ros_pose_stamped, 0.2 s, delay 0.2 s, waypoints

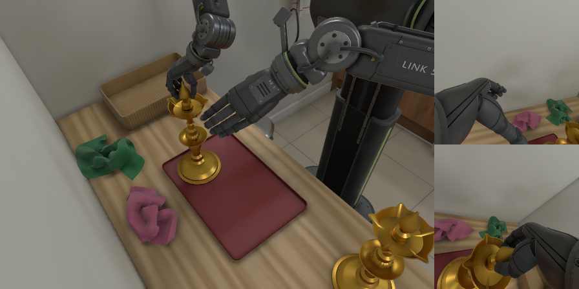R 534 -176 1162, 1 -1 -100, 69 -72 1, 27, tips 11 16 105, 18 56 106, 3 57 106, -10 49 102, -23 50 91. L 573 81 1320, 6 -64 -76, -100 -9 0, 81, tips 13 10 103, 18 -89 104, 3 -90 105, -11 -90 102, -24 -88 86. Base. Camera 815 431 1696, -34 -57 -75, -80 59 -8
right_pose: {position: {x: 0.5335, y: -0.1759, z: 1.1624}, orientation: {x: 0.928, y: 0.373, z: 0.002, w: 0.005}}
right_gripper: {position: 0.0274}
right_thumb: {thumb_x: 0.0112, thumb_y: 0.0163, thumb_z: 0.1049}
right_index: {index_x: 0.0177, index_y: 0.0561, index_z: 0.1059}
right_middle: {middle_x: 0.0032, middle_y: 0.0566, middle_z: 0.1060}
right_ring: {ring_x: -0.0102, ring_y: 0.0488, ring_z: 0.1020}
right_little: {little_x: -0.0230, little_y: 0.0504, little_z: 0.0914}
left_pose: {position: {x: 0.5728, y: 0.0815, z: 1.3199}, orientation: {x: 0.693, y: -0.634, z: 0.254, w: 0.231}}
left_gripper: {position: 0.0806}
left_thumb: {thumb_x: 0.0127, thumb_y: 0.0104, thumb_z: 0.1033}
left_index: {index_x: 0.0177, index_y: -0.0890, index_z: 0.1043}
left_middle: {middle_x: 0.0033, middle_y: -0.0895, middle_z: 0.1053}
left_ring: {ring_x: -0.0105, ring_y: -0.0901, ring_z: 0.1021}
left_little: {little_x: -0.0236, little_y: -0.0879, little_z: 0.0857}
base: {forward: 0.0000, left: 0.0000, turn_left: 0.000}

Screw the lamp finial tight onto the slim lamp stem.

right_pose: {position: {x: 0.5314, y: -0.1724, z: 1.1628}, orientation: {x: 0.802, y: 0.597, z: 0.000, w: -0.001}}
right_gripper: {position: 0.0307}
right_thumb: {thumb_x: 0.0115, thumb_y: 0.0151, thumb_z: 0.1048}
right_index: {index_x: 0.0177, index_y: 0.0581, index_z: 0.1059}
right_middle: {middle_x: 0.0032, middle_y: 0.0578, middle_z: 0.1058}
right_ring: {ring_x: -0.0102, ring_y: 0.0518, ring_z: 0.1020}
right_little: {little_x: -0.0230, little_y: 0.0534, little_z: 0.0914}
left_pose: {position: {x: 0.5729, y: 0.0825, z: 1.3197}, orientation: {x: 0.693, y: -0.633, z: 0.252, w: 0.235}}
left_thumb: {thumb_x: 0.0126, thumb_y: 0.0103, thumb_z: 0.1033}
base: {forward: 0.0002, left: 0.0001, turn_left: 0.000}
